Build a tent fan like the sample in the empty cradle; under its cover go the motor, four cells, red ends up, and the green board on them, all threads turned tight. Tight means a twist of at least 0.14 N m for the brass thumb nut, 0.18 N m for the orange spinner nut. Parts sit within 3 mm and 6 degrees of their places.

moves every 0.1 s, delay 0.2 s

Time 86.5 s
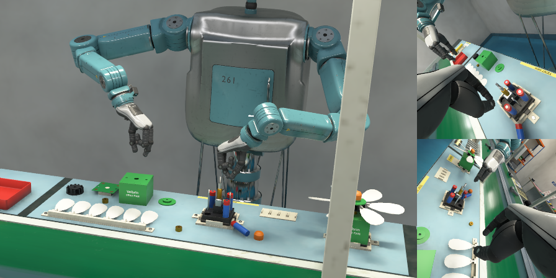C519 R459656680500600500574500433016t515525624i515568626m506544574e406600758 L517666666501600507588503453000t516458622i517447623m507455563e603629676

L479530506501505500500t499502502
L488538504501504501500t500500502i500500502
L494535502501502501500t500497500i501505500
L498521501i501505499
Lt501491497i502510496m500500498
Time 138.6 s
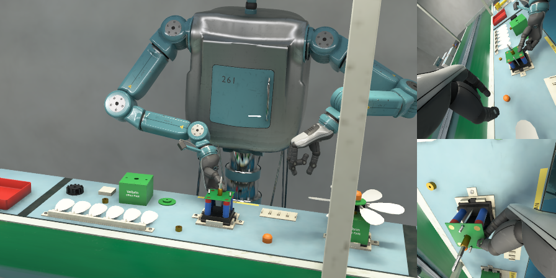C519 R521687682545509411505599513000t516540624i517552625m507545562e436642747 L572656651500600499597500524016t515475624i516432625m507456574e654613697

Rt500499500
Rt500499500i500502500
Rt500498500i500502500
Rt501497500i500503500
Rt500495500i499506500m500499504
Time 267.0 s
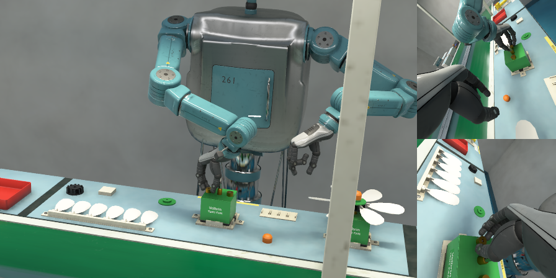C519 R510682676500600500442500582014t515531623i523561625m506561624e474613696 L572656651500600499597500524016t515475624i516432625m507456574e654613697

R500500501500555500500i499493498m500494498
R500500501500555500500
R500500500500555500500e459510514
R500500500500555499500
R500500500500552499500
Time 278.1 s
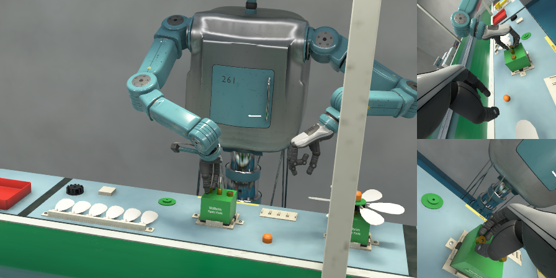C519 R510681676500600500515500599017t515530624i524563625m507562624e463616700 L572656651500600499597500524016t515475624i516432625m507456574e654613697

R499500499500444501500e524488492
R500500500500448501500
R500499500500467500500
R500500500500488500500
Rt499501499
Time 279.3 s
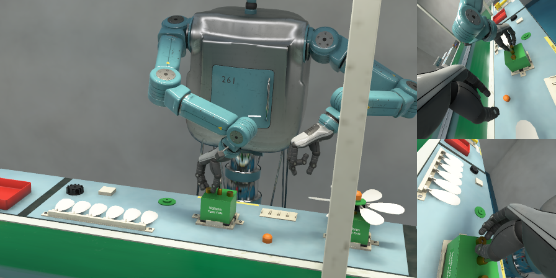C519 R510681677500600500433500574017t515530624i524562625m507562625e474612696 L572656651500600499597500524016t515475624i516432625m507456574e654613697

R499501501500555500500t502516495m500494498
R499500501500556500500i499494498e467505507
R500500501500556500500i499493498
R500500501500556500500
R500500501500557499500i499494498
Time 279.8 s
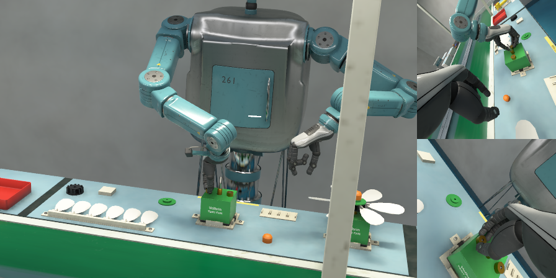C519 R510682676499600499515501599012t514533624i523560624m506559624e461615700 L572656651500600499597500524016t515475624i516432625m507456574e654613697

R500500500500545499500
R500500500501523499500
hold
hold
hold
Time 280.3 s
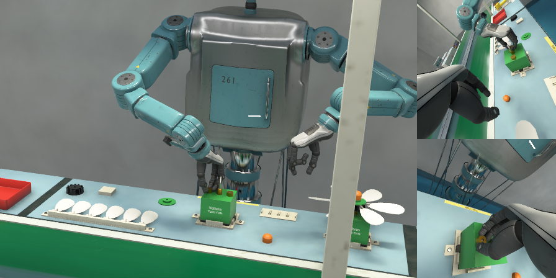C519 R510682676500600500575500566011t514533624i523560625m506559624e447619708 L572656651500600499597500524016t515475624i516432625m507456574e654613697

R501499501t503512496i499495498m500496498
R501499501500496500500t501504499i500498499m500498499
R500499501499478500500t500499500i500501500m500501500
R500499501499457500500i500501500m500502500
R500499500500447500500t499499500i500502500m500502500
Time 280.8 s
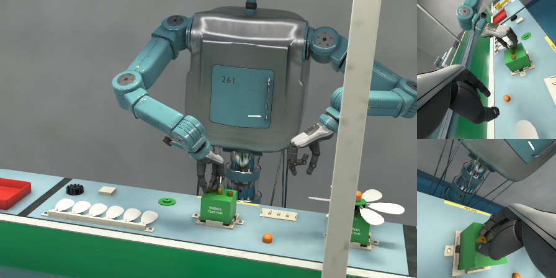C519 R510681676500600500567500574013t515532624i524561624m506560624e450618706 L572656651500600499597500524016t515475624i516432625m507456574e654613697

R500500500500445501500
R500500500500444501500i500501500m500501500e539488487
R500499500500444501500
R499499499500444501500
R499500500500448500500
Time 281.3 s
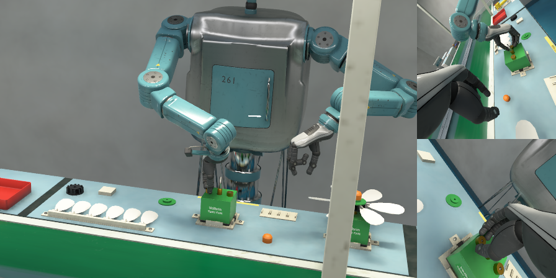C519 R510681677500600500475500597017t514530624i524562624m506562624e470613697 L572656651500600499597500524016t515475624i516432625m507456574e654613697

R500500500500467500500
Rt500501499
hold
hold
hold
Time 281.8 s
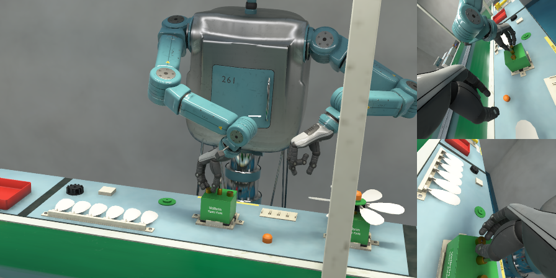C519 R510681676500600500432500573017t514530623i524562624m506562624e474611696 L572656651500600499597500524016t515475624i516432625m507456574e654613697

R500501500t501498501i500498501m500498501
R499502500500504500500t501503500i500501500m500500501
R500502500500522500500t502510498i499497499m500497499
R500501500500543500500t502518495i499494498m500493497e489504503
R499500500500554500500t502517495i499493498e480502503
R499500500500556500500m499493497
R499500501500556500500t504516495
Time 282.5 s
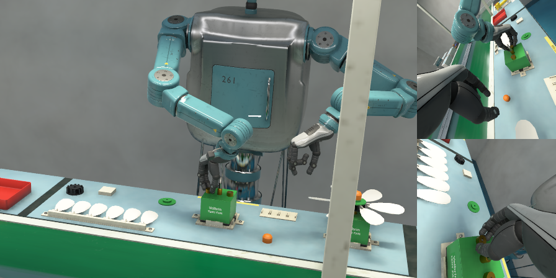C519 R510682676500600500467500594012t514533623i523560624m507560624e470612697 L572656651500600499597500524016t515475624i516432625m507456574e654613697

R500500501500556499500i499494498m499493497
R500500501500556499500
R500500501501552499500
R500499501501533499500
R500499501501513500500
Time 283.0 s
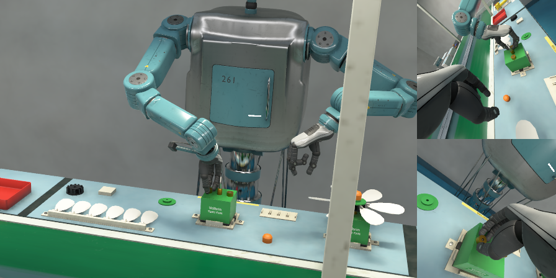C519 R510682676500600499561501579010t514534623i523560624m505559624e450619706 L572656651500600499597500524016t515475624i516432625m507456574e654613697

R501500501500503500500
hold
hold
R501499501t502508498i499497499m500497499
R501498501500496500500t500499500i500499500m500499500
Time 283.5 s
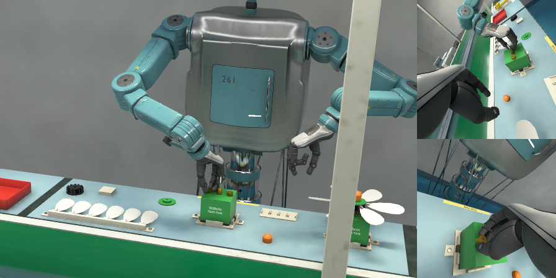C519 R510682676500600500576500565010t514534624i524560624m505559624e447620708 L572656651500600499597500524016t515475624i516432625m507456574e654613697

R500498501500477500500i500501500m500501500
R500499501500457500500t500499500i500502500m500502500e535489479
R500500500500447500500
R500499500500445500500i500501500
R499499500500444501500i500499500
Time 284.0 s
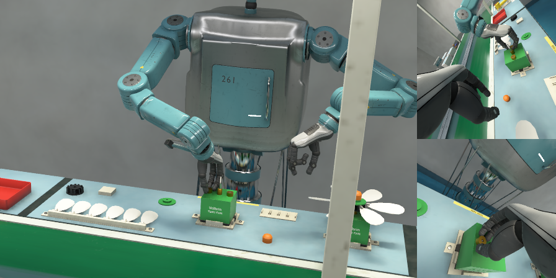C519 R510681676500600500544500590015t514530624i523561624m505561624e459616701 L572656651500600499597500524016t515475624i516432625m507456574e654613697

R500500500500444501500i500499500e533488490
R500500500500444500500t500501499
R499500499500448500500
R499500500500467501500
R500500500
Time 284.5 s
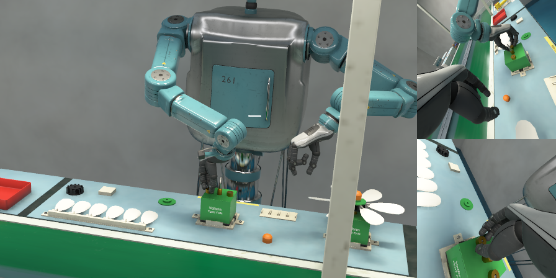C519 R510681676501600500448500585016t514530624i523561624m505561624e473611696 L572656651500600499597500524016t515475624i516432625m507456574e654613697

R500500500499498500500t500502500
hold
hold
hold
R500501500t501500500i500503501m501502501
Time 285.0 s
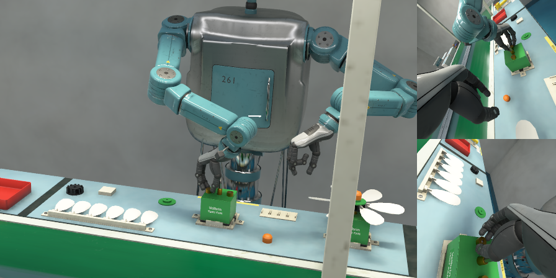C519 R510681676500600500432500573015t514530624i523561624m505561624e474611696 L572656651500600499597500524016t515475624i516432625m507456574e654613697

R501502500501505500500t502506499i500499500m501499500
R501501500500523500500t502513497i499496499m500495498
R500500501500543500500t502517495i499493498m500492497
R499501501500553500500
R499500501500555500500t502516495i499493498
R500500501500556500500
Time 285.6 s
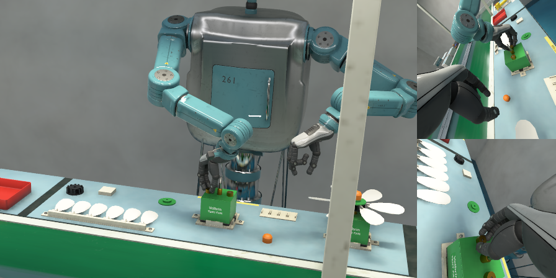C519 R510682676500600500467500594011t515534623i523560624m506560624e470614698 L572656651500600499597500524016t515475624i516432625m507456574e654613697

R500500501500556499500e459511515
R500500501500556499500
R500500501500552499500
R501500501501534499500
hold
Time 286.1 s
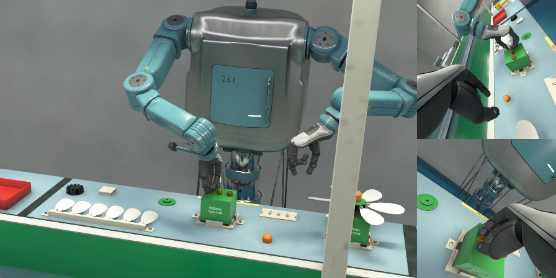C519 R510682676500600499561501579011t515534624i524560625m506560624e450620707 L572656651500600499597500524016t515475624i516432625m507456574e654613697

R501500500500502500500
hold
Rt502514495i499494498
Rt501507498i499497499m500497499
R501499501t499500500i499500500m500499500
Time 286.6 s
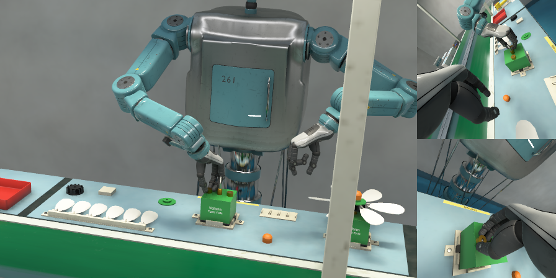C519 R510682676500600500576500565011t515534624i524560625m506560624e448621709 L572656651500600499597500524016t515475624i516432625m507456574e654613697

R501499501500488500500t500499500i500501500m500501500
R500499500500467500500t500499500i500502500m500502500
R500500500500451500500t500499500i500502500m500503500e539487477
R500500500500445500500
R500499500500444501500m500501500
R499499500500444501500t500501499
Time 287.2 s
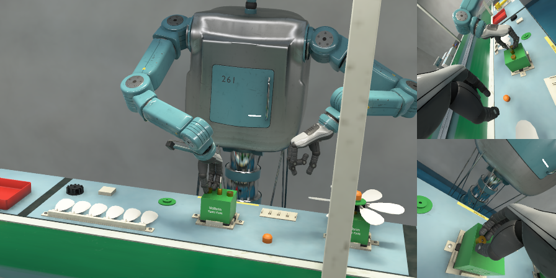C519 R510682676501600500535500594017t515530624i523562625m506562625e461617701 L572656651500600499597500524016t515475624i516432625m507456574e654613697

R499500500500444501500i500499500
R499500500500444500500e520487493
R500500500500456500500
R500500500500478500500
Rt499502500
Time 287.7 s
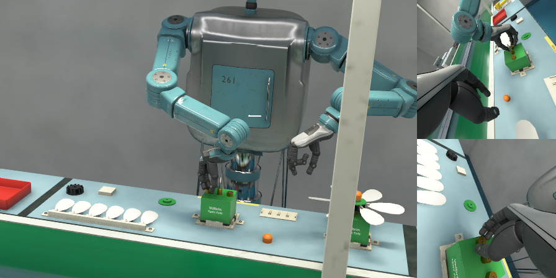C519 R510681676501600500440500580017t515530624i523562625m506563625e474612696 L572656651500600499597500524016t515475624i516432625m507456574e654613697

hold
hold
Rt500499501i501499501m500499501
R499501500499504501500t501501500i500501500m500500501
R500502500499523501500t501507498i500498499m500497499
R500501500500543500500t502514496i499495498m500495497e489504502
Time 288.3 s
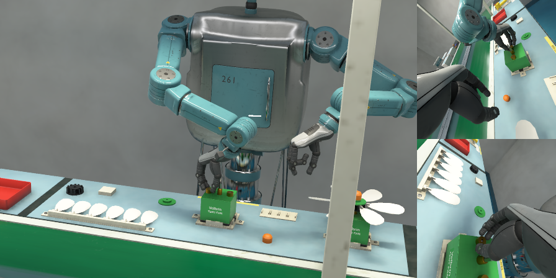C519 R510681676500600500433500574017t514530624i524562625m506563625e474612696 L572656651500600499597500524016t515475624i516432625m507456574e654613697

R499500500500553500500t502517495i499493498m499493497e480501502
R499500500500555500500
R499500501500556500500t503515495i499493498m500494498
R500500501500556499500t504515495i499492498
R500500501500556499500
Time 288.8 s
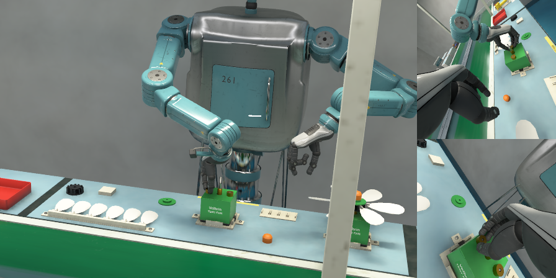C519 R510682676499600500506500600011t513534623i523561625m506560624e463615699 L572656651500600499597500524016t515475624i516432625m507456574e654613697

R500500500501552499500t504516495
R500499501501534500500
R500499501500514500500
hold
Rt504514495i499493497m499495498
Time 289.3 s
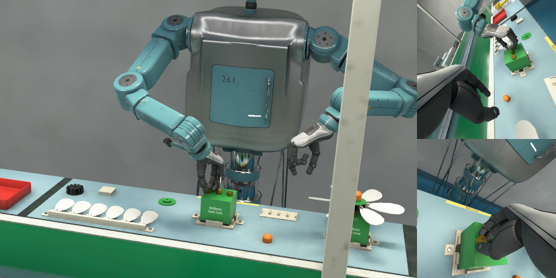C519 R510682676499600500575500566011t514534624i524560625m507560624e448619708 L572656651500600499597500524016t515475624i516432625m507456574e654613697

hold
Rt502507498i499497499m500498499
R500499500t499500500i500500501m501500500
R500499500500487500500t500499500i500501500m501501500
R500499501500466500500t500499500i500502500m500502500e527491483
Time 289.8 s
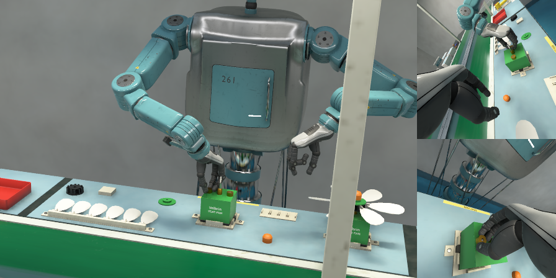C519 R510682676500600500576500565012t514533624i524561625m506560624e447620708 L572656651500600499597500524016t515475624i516432625m507456574e654613697

R500499500500451500500t500499500i500502500m500502500
R500499499500446500500i500502500
R500500500500445500500
R500500500500444501500e536488488
R499500500500444501500
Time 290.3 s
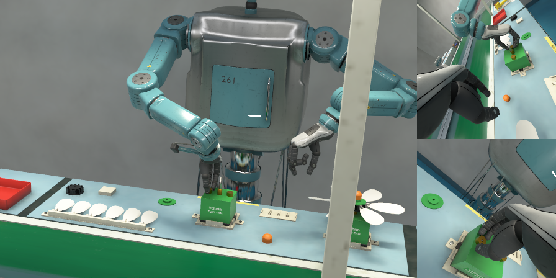C519 R510681676500600500515500599017t514530624i524563625m507562625e465615699 L572656651500600499597500524016t515475624i516432625m507456574e654613697

R499500499500445501500t500500499
R500499500500457500500
R500499501500478500500
R500500500
Rt500501500
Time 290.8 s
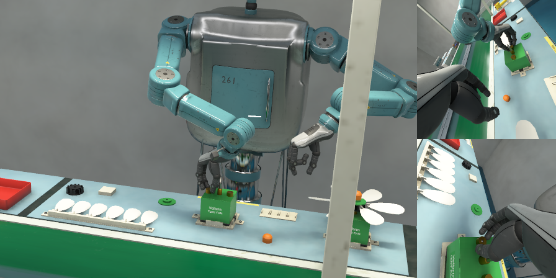C519 R510681676500600500433500575018t514530623i524563625m507562625e474611696 L572656651500600499597500524016t515475624i516432625m507456574e654613697

hold
Rt501498501i500498501m500499501
R500501500t501500500i499500500m499500500
R500502500500504500500t502507499i499497499m499497499
R501502501499522500500t502514497i499494498m499494498
R500501501499542500500t502517495i499492498m500492497e488505504
